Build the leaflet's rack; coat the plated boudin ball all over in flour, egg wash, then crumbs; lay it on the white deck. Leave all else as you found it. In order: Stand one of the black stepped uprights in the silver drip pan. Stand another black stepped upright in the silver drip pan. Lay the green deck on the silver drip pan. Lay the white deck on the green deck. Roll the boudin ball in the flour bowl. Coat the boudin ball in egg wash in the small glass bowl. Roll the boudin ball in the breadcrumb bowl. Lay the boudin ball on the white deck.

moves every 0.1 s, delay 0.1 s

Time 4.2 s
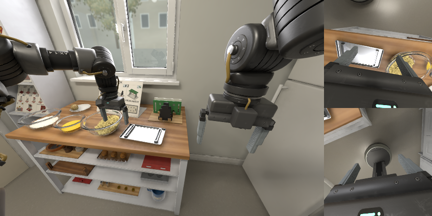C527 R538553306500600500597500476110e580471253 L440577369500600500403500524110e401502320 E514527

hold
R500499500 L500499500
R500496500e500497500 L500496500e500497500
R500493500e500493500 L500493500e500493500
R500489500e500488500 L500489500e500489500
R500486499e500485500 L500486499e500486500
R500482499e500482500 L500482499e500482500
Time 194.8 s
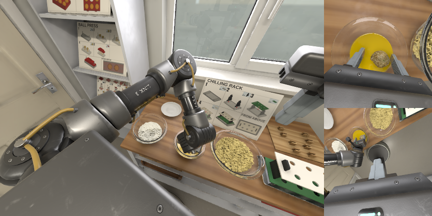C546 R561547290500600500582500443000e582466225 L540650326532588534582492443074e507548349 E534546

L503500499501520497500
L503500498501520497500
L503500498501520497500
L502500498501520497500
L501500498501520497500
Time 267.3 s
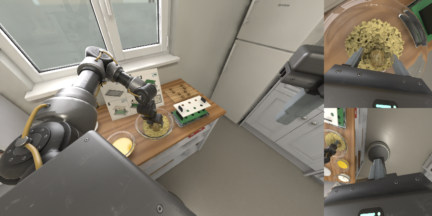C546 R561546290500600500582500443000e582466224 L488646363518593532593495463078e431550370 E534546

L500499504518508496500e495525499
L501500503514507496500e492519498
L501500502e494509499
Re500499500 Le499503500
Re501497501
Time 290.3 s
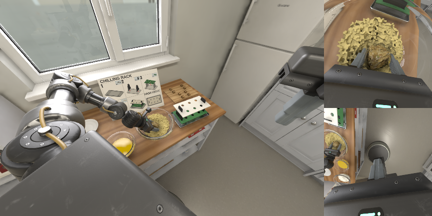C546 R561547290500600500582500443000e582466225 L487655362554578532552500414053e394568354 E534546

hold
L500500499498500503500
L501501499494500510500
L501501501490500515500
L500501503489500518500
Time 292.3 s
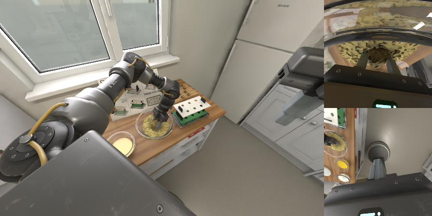C546 R561547290500600500582500443000e582466225 L486656363461589476552499414046e468555369 E534546

L501499500496500508500
hold
hold
hold
hold
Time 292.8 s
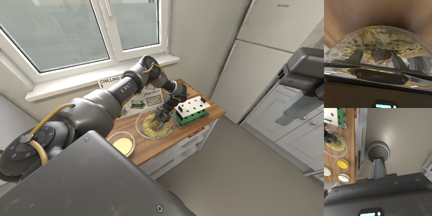C546 R561547290500600500582500443000e582466225 L486655364449581469552500414077e481557365 E534546

L500499501503499497500
L500496501508497492500
L500492501512495488500
L501491500514494487500
L502491501513493487500
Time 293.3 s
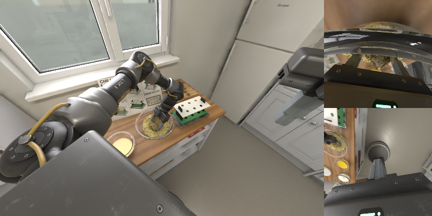C546 R561547290500600500582500443000e582466225 L486654364458588476555503416078e471552368 E534546

L503490501513493486500
L502490501514493486500
L501491501514494487500
L501493501513494487500
L501496501513494487500
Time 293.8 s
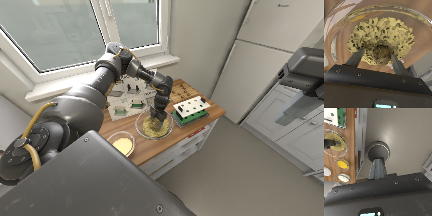C546 R561547290500600500582500443000e582466225 L487649364482598495565508425078e450546371 E534546

L502499501513493487500
L502500501513493487500e478502498
Re499501499 L501500501514494487500
L501499501514494487500e478509498
L501499501514494487500e478518498
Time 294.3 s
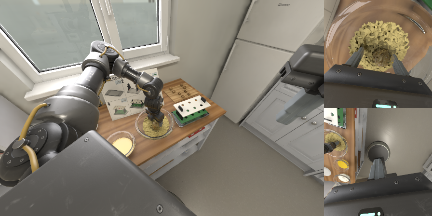C546 R561546290500600500582500443000e582466224 L488647365506598520576509436078e435546370 E534546

L500501501513494487500
L501499502514494487500
L501499502514494487500
L502499501514494487500
L501499501513494486500
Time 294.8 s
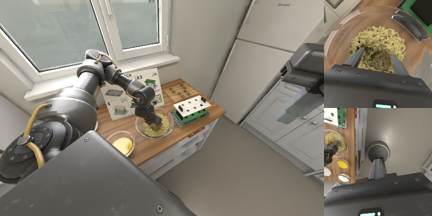C546 R561546290500600500582500443000e582466224 L488647366522588541583505445078e429553369 E534546

L500499501511495489500e486520495
hold
hold
hold
hold
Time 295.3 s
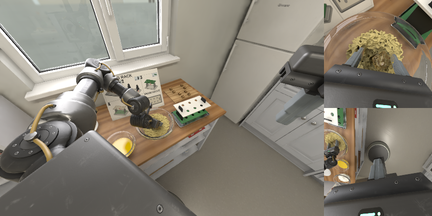C546 R561546290500600500582500443000e582466224 L489647366531578555587500451078e425561368 E534546

hold
hold
hold
hold
hold
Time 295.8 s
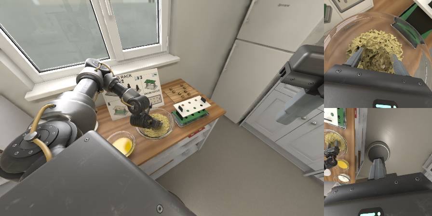C546 R561546290500600500582500443000e582466224 L489647366531578555587500451078e425561368 E534546

hold
hold
hold
hold
hold
